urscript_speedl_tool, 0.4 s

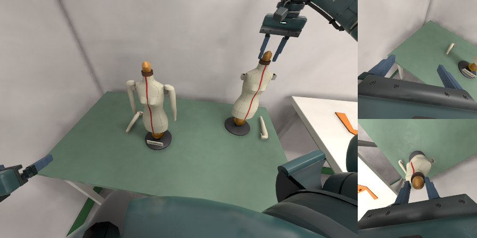R 325 199 525, 0 100 0, -88 0 48, 37. L -441 374 192, -22 57 79, 96 -1 27, 110. Base. Head -21 45. Camera 1301, 0 71 71, 100 0 0

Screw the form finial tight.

speedl(in_tool([0.000, 0.000, 0.003, 0.00, 0.00, 0.00]), a=5) # right
rq_move(211) # right
speedl(in_tool([0.000, 0.000, 0.000, 0.00, 0.00, 0.00]), a=5) # left
rq_move(0) # left
set_base([0.000, 0.000, 0.000])
set_head([0.00, 0.00])
